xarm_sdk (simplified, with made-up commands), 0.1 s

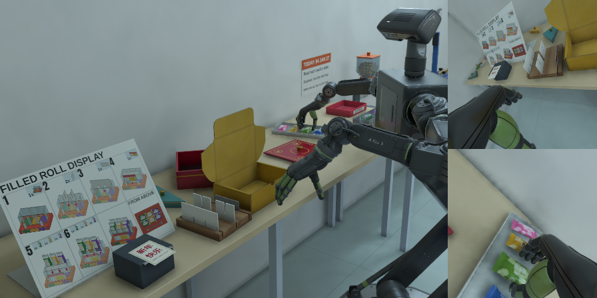R 253 -692 30, 3 -1 -100, 84 -54 3, 51, tips 15 14 124, 21 80 125, 4 80 125, -12 80 122, -27 83 109. L 438 328 148, 0 -1 -100, -100 -1 0, 96, tips 15 12 123, 21 -106 124, 4 -106 125, -13 -107 122, -28 -104 102. Base. Camera 623 1549 740, 2 -94 -34, -100 0 -5
right.set_servo_cartesian([253.5, -691.8, 29.6, 178.4, -0.2, 57.3])
right.set_gripper_position(448)
right.move_thumb(14.9, 14.2, 124.1)
right.move_index(21.0, 79.8, 125.3)
right.move_middle(4.0, 79.8, 124.9)
right.move_ring(-12.4, 80.1, 121.8)
right.move_little(-27.2, 82.6, 109.1)
left.set_servo_cartesian([437.9, 328.2, 148.3, -179.9, -0.4, -89.7])
left.set_gripper_position(850)
left.move_thumb(15.0, 12.0, 123.1)
left.move_index(21.1, -105.7, 124.2)
left.move_middle(4.0, -106.2, 125.3)
left.move_ring(-12.6, -106.9, 121.5)
left.move_little(-28.2, -104.4, 102.2)
base.move(0.0, 0.0, 0.0)

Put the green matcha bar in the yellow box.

right.set_servo_cartesian([254.1, -691.1, 17.1, 178.3, -0.2, 57.3])
right.set_gripper_position(449)
right.move_thumb(15.0, 13.9, 124.1)
right.move_index(21.0, 80.0, 125.3)
right.move_middle(4.1, 79.9, 124.9)
right.move_ring(-12.4, 80.3, 121.8)
right.move_little(-27.2, 82.8, 109.1)
left.set_servo_cartesian([438.3, 328.0, 148.2, -180.0, -0.5, -89.6])
